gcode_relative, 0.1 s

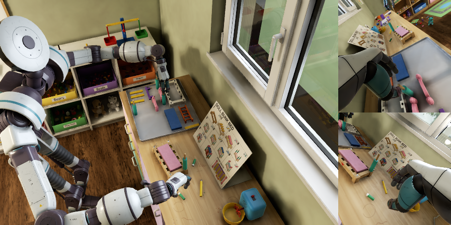R 779 -301 209, 11 14 -98, 61 77 18, 40, tips 22 27 153, 34 88 154, 9 88 154. L 633 502 167, -1 -1 -100, -44 90 -1, 42, tips 21 -27 153, 34 -89 155, 9 -89 154. Base. Camera 843 -1106 1564, -8 70 -71, 100 6 -5

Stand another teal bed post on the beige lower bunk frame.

T1 G91 G1 X0.0 Y0.0 Z0.0 A0.0 B0.0 C0.0 S40.0
T2 G91 G1 X-0.6 Y2.4 Z-1.6
